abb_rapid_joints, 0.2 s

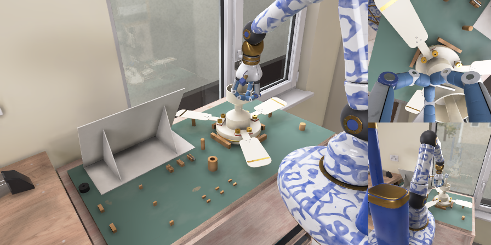R joints 7 13 5 115 -1 47 0, 469 -12 249, 8 1 -100, 100 -2 8, 4, tips 0 -7 132, 8 4 133, -12 7 132. Torso joints 569. Base. Camera -175 692 733, 72 -47 -52, -58 -81 -8
MoveAbsJ [6.7,12.9,5.3,115.2,-0.9,47.1,0.2], vmax, fine, tool0;
g_MoveTo 3.7;
Set_thumb [0.0,-7.0,131.5];
Set_index [8.2,3.7,132.8];
Set_middle [-12.0,6.5,132.1];
Set_torso [569.5];
Set_base [0.0,0.0,0.0];

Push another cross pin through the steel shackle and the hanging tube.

MoveAbsJ [10.0,11.2,3.9,113.3,-0.1,50.6,-4.7], vmax, fine, tool0;
g_MoveTo 0.0;
Set_thumb [0.0,-4.4,129.8];
Set_index [1.2,1.7,128.8];
Set_middle [-5.0,4.5,128.1];
Set_base [0.0,0.1,0.0];
